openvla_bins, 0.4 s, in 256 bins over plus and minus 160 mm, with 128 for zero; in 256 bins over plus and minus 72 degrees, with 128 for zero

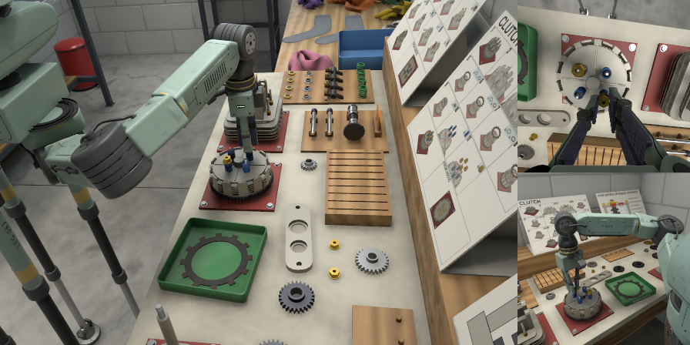R -26 -71 1034, 9 78 61, 2 -62 79, 16. Base. Camera 691, -9 -79 -61

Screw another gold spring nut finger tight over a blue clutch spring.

128 128 128 136 199 183 1 128 128 128
